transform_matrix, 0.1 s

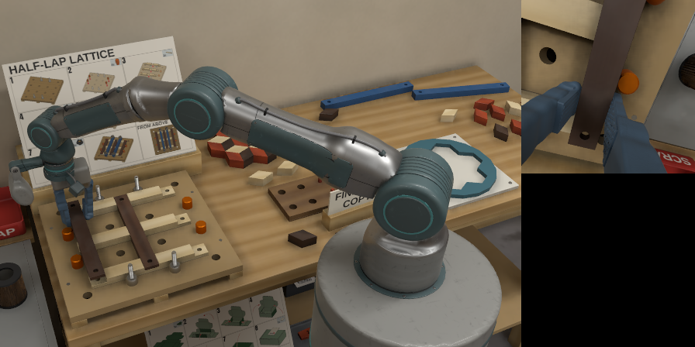R 557 536 67, 0 0 -100, 0 100 0, 31. Base. Camera -657 631 1077, 72 -34 -60, -41 -91 2
matrix: -1.000 -0.004 0.002 0.557 -0.004 1.000 0.003 0.536 -0.002 0.003 -1.000 0.067; gripper: 0.031
base: 0.000 0.000 0.000

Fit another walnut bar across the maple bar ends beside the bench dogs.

matrix: -1.000 -0.004 0.000 0.556 -0.004 1.000 0.003 0.535 0.000 0.003 -1.000 0.062; gripper: 0.000
